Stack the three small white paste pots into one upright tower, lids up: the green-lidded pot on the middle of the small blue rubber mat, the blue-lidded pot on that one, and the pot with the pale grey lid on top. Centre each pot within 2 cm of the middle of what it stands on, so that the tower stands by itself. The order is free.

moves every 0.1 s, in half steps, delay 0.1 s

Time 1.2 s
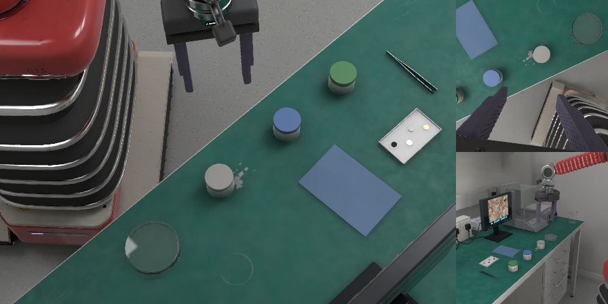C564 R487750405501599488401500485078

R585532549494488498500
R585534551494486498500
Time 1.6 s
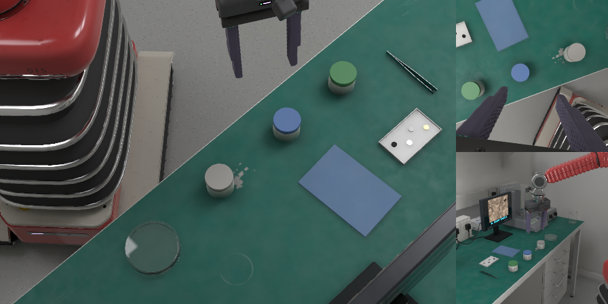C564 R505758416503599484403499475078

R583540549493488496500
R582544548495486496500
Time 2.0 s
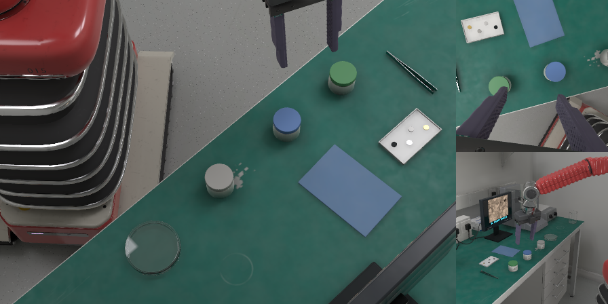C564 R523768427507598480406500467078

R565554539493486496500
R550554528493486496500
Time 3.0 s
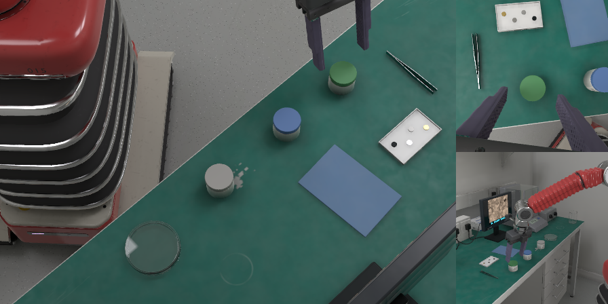C564 R535782434512596476410500456078

R502518494
R503534490
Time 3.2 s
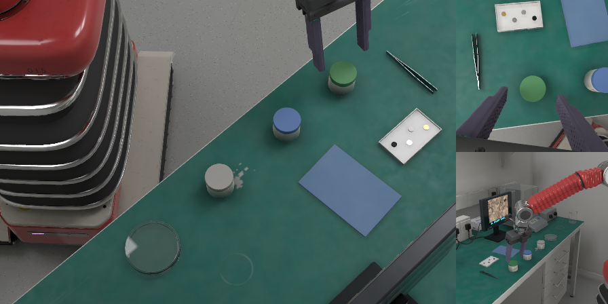C564 R535784434512596476410500456078

R506548487
R507550485
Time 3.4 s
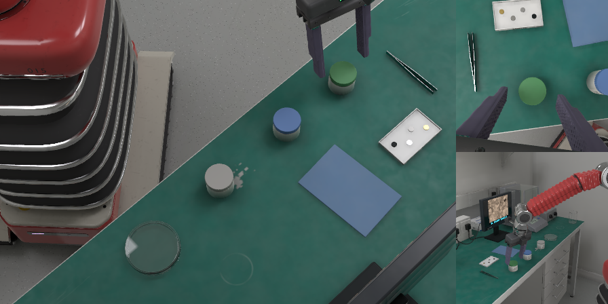C564 R536789432512596476410500456078

R505544489500500500465
R504530493
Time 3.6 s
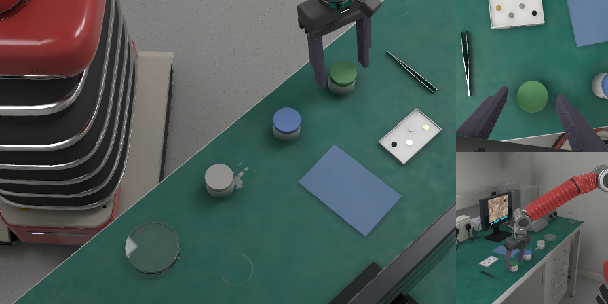C564 R536794431512596476410500456078

R502520494
R501508496
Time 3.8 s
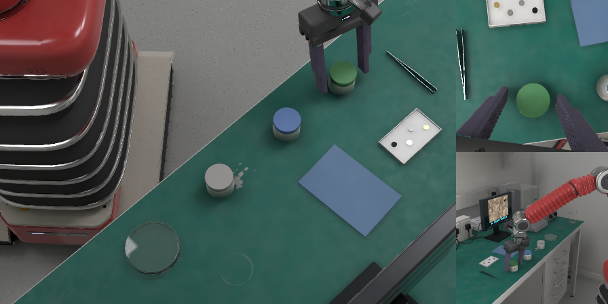C564 R537797430512596476410500456068

hold
hold
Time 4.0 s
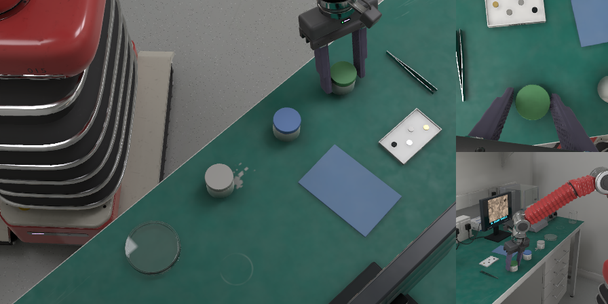C564 R537798430512596476410500456050

hold
hold
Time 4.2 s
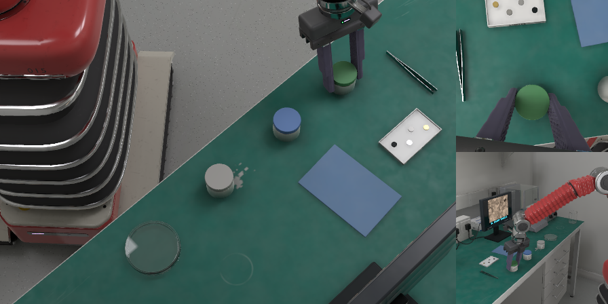C564 R537797430512596476410500456047

hold
R500498500500500500495
hold
hold
R500496500
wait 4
R499482498
R499468489
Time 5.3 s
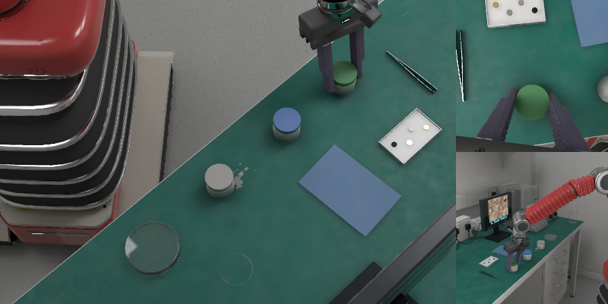C564 R537797430512596476410500456047

R500460460
R499462429
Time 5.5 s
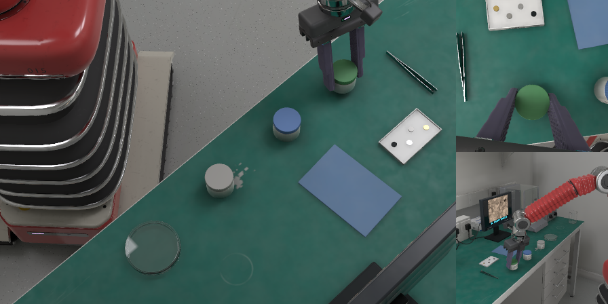C564 R537793428512596476410500456047

R499468408
R497480399
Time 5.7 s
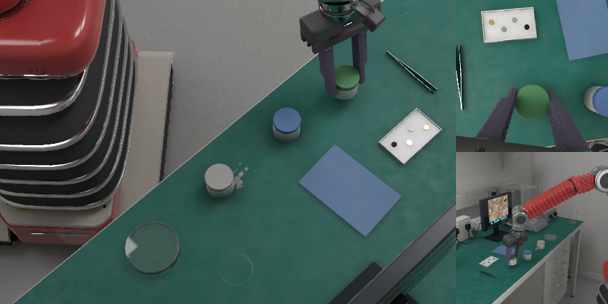C564 R537790419512596476410500456047

R499490393
R499496393
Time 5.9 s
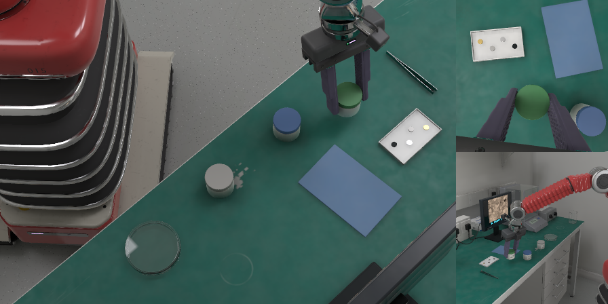C564 R537788408512596476410500456047

R499500395
R499506399
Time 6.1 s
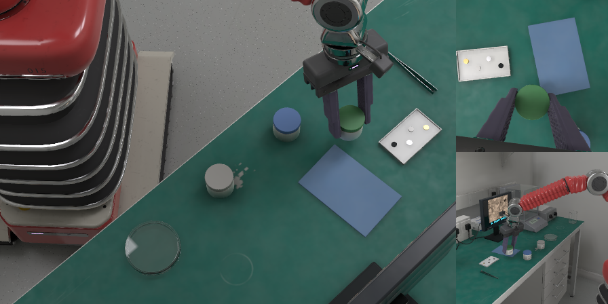C564 R537788396512596476410500456047

R500514412
R500518431
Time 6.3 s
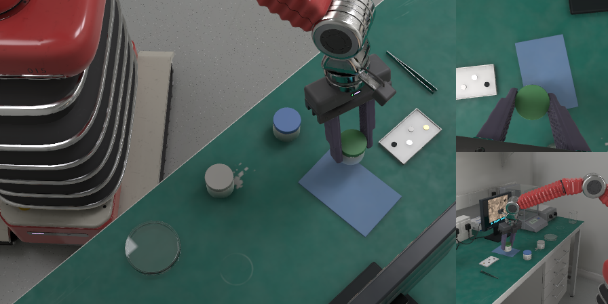C564 R536789385512596476410500456047

R501520456
R501518477
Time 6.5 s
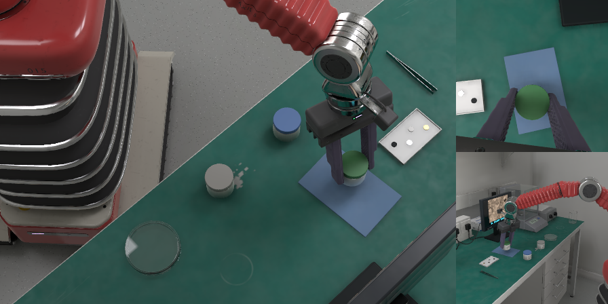C564 R537792379512596476410500456047

hold
R501500498
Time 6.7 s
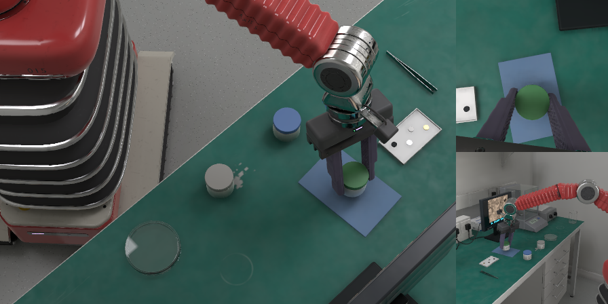C564 R537794377512596476410500456047

hold
hold
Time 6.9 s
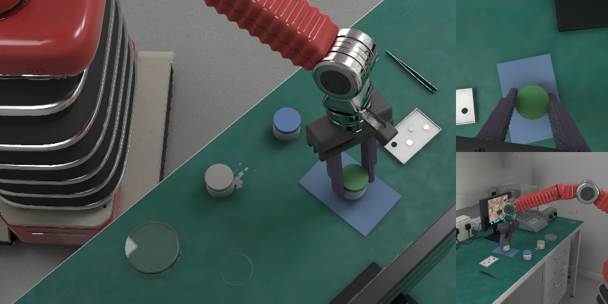C564 R537794377512596476410500456047

R500496500
hold
R500502500
R499508502
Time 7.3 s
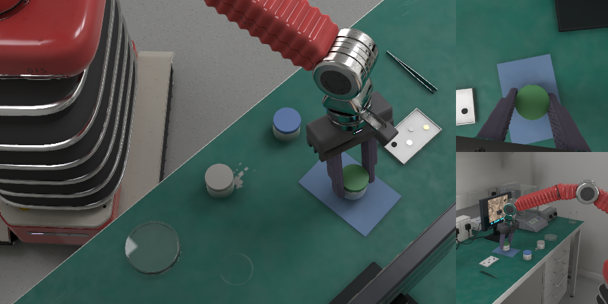C564 R537794377512596476410500456047

R499510502
R500508500
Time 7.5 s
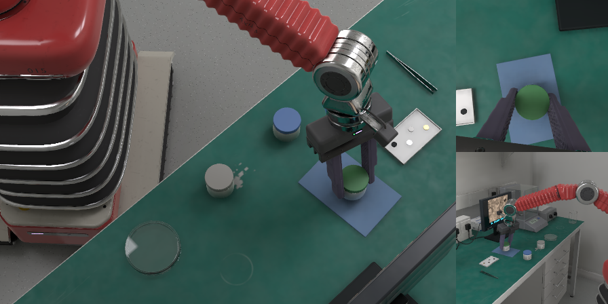C564 R537795377512596476410500456047

R500506500
R500502500
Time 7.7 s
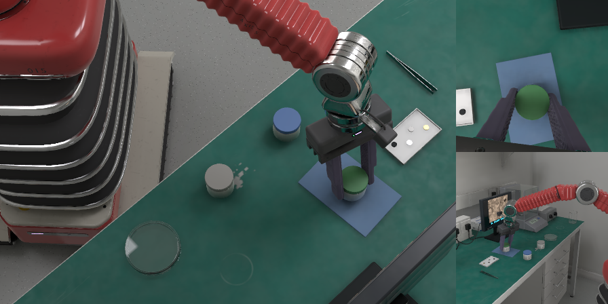C564 R537796377512596476410500456047

hold
hold
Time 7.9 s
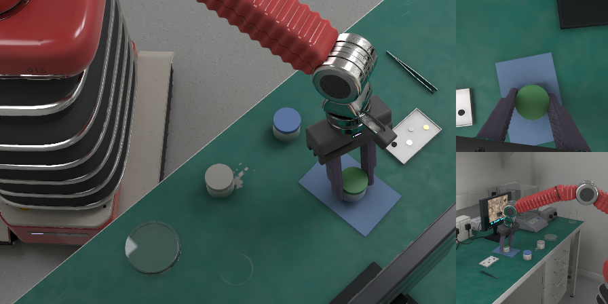C564 R537797377512596475410500456047

hold
R500500500
R500502500
R500498500
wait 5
R500498500500500500514
hold
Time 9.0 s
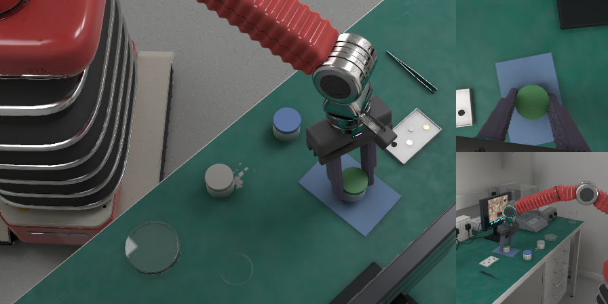C564 R537797377512596476410500456047

hold
hold
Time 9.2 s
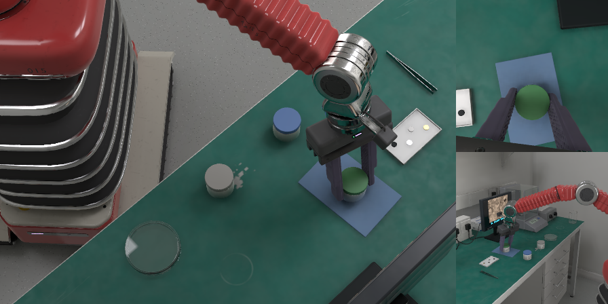C564 R537797377512596476410500456058

hold
hold
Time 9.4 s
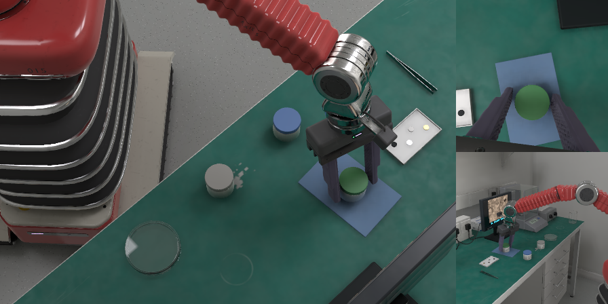C564 R537797377512596476410500456061

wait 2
R499482502500500500516
R497466503
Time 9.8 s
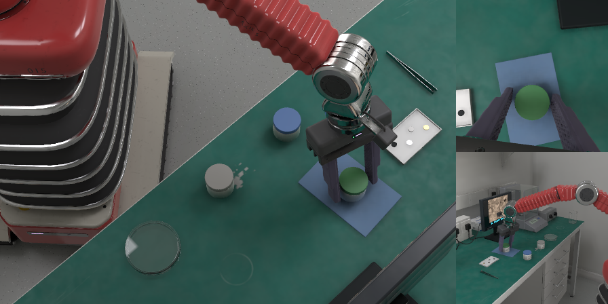C564 R537796377512596476410500456061

R491444510
R480430523
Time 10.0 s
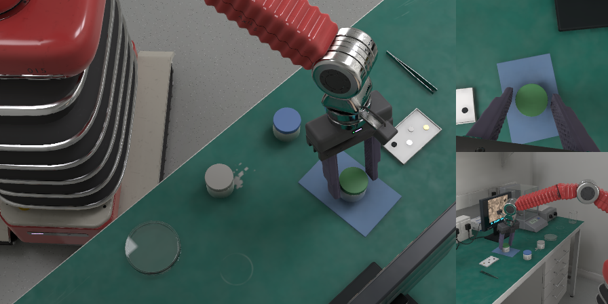C564 R536791378512596476410500456061

R465436546
R448456566
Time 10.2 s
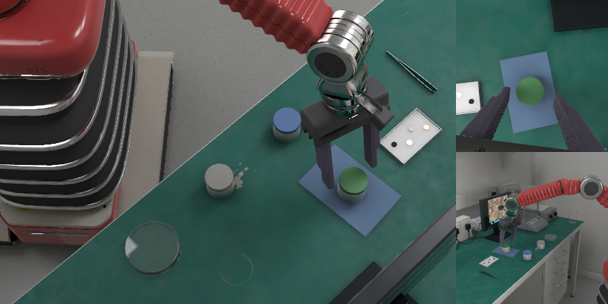C564 R532783382512596475410500456078

R439470577
R436480581
